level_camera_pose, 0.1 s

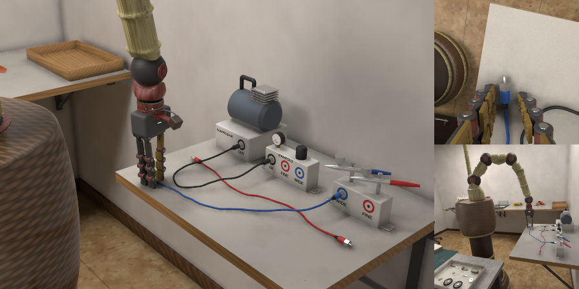R -155 665 1251, 0 100 0, 59 0 81, 29. Base. Camera 686, 0 42 91, 100 0 0
R461666563500600500559500581029 B500500500

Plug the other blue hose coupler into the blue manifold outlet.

R461667563500600500559500581020
